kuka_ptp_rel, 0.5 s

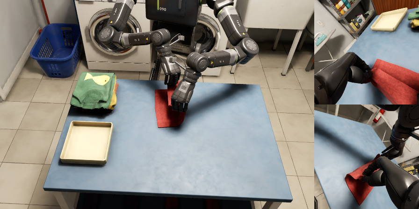R joints 62 7 -66 101 40 -81 33, 433 118 93, 1 0 -100, 70 72 1, 0, tips 16 39 126, 21 55 127, 6 53 126, -13 47 121, -28 49 109. L joints 63 38 -56 90 52 -69 32, 589 172 92, -2 -8 -100, -97 23 0, 0, tips 21 -38 124, 22 -54 127, 3 -45 124, -13 -47 121, -27 -49 109. Torso joints 286. Base. Camera 1453 332 1034, -66 -19 -73, -29 96 2

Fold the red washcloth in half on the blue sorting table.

R: PTP_REL {A1 -1.78, A2 3.90, A3 0.30, A4 0.14, A5 1.33, A6 3.50, A7 -4.08}
L: PTP_REL {A1 -0.96, A2 -3.36, A3 -1.25, A4 -1.97, A5 -4.95, A6 0.11, A7 4.72}
